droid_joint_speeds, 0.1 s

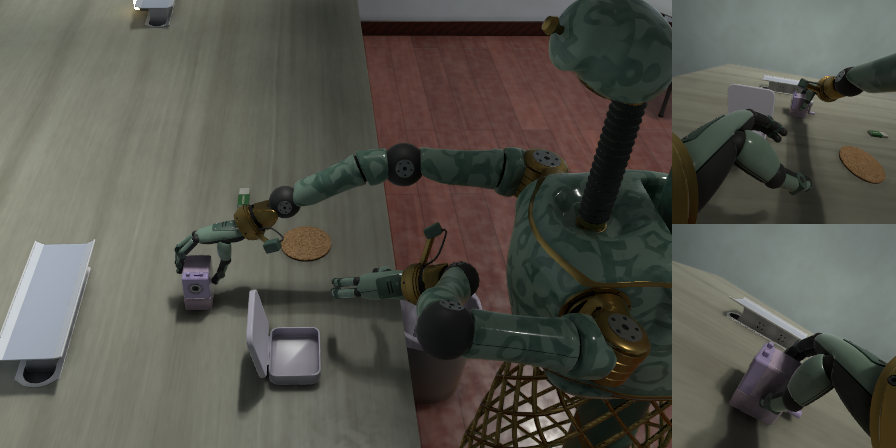R joints 99 8 24 35 -9 -7 0, 660 -144 808, 36 27 -89, 93 -11 35, 49, tips 13 9 104, 18 71 105, 4 69 105. L joints 106 8 66 127 26 79 0, 384 -84 848, 31 -75 -59, -92 -38 0, 62, tips 13 -2 105, 18 -77 105, 3 -77 105. Torso joints 544. Camera 471 803 1719, -4 -76 -65, -100 4 2

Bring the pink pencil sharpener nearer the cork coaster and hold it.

[0.01, 0.01, 0.00, 0.02, 0.00, 0.01, -0.01, 0.44, 0.001, 0.034, -0.005, 0.001, -0.054, 0.000, 0.000, 0.000, 0.000, 0.00, 0.01, -0.01, 0.00, -0.01, 0.00, 0.00, 0.23, 0.000, 0.000, 0.000, 0.000, 0.000, 0.000, 0.000, 0.000, 0.000, 0.000]
